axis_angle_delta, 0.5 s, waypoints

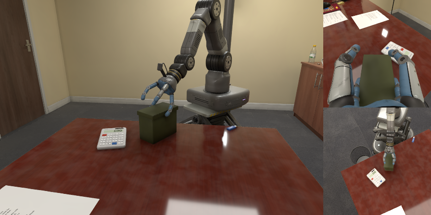R 137 -485 142, 17 -80 -58, -78 24 -57, 108, tips 0 -57 127, 42 0 128, 0 64 124, -64 0 124. Camera 789 -906 390, -78 54 -32, 58 82 -1

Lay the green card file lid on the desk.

position: 0.1 -0.1 1.6; rotation: -0.99 -0.13 -0.08 0.4; gripper: 9.3; thumb: 0.0 0.1 0.0; index: -0.1 0.0 0.0; middle: 0.0 -2.3 0.3; ring: 2.2 0.0 0.4
